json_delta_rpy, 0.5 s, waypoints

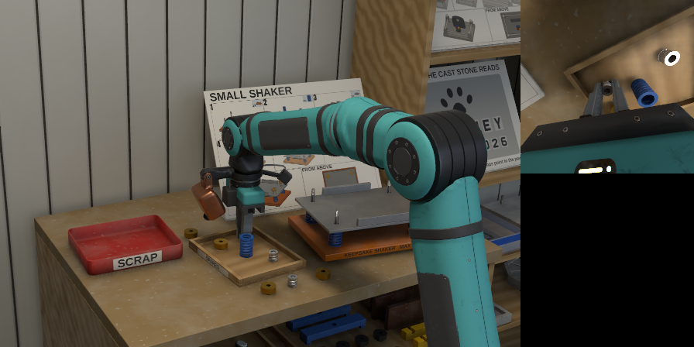R 778 -172 23, 0 0 -100, -92 40 0, 17. Camera -315 905 762, 65 -67 -36, -71 -71 3

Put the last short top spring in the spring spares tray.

{"arm": {"position": {"x": 0.1, "y": -0.5, "z": -2.8}, "rotation": {"roll": 0.0, "pitch": 0.0, "yaw": 0.1}, "grip": 0.00}}
